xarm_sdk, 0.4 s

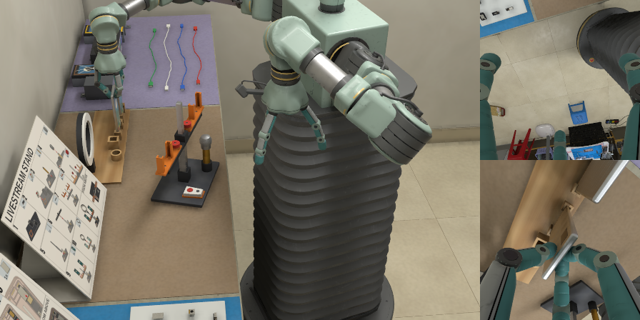R 553 -389 959, 0 0 -100, -96 26 0, 3, tips 0 -12 145, 5 6 143, -5 6 143. L 303 349 1189, 0 0 -100, 0 -100 0, 142, tips 0 82 147, 71 -41 147, -71 -41 147. Base. Camera 769 1388 1959, -27 -76 -59, -94 34 -1
right.set_servo_cartesian([553.4, -388.8, 958.6, 180.0, 0.3, -105.2])
right.set_gripper_position(16)
right.move_thumb(0.0, -12.4, 145.3)
right.move_index(4.8, 6.0, 142.9)
right.move_middle(-5.3, 6.0, 142.6)
left.set_servo_cartesian([303.0, 349.0, 1189.1, 179.9, 0.2, 0.1])
left.set_gripper_position(850)
left.move_thumb(0.0, 82.0, 146.6)
left.move_index(71.1, -41.0, 146.5)
left.move_middle(-71.1, -41.0, 146.5)
base.move(0.0, 0.0, 0.0)

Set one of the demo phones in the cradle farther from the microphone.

right.set_servo_cartesian([553.2, -388.5, 976.8, 179.9, 0.3, -105.2])
right.set_gripper_position(174)
right.move_thumb(0.0, 16.6, 125.1)
right.move_index(-23.0, -13.2, 115.9)
right.move_middle(21.6, -12.2, 116.7)
left.set_servo_cartesian([303.0, 349.3, 1189.0, 179.9, 0.1, 0.1])
base.move(0.1, -0.1, 0.0)
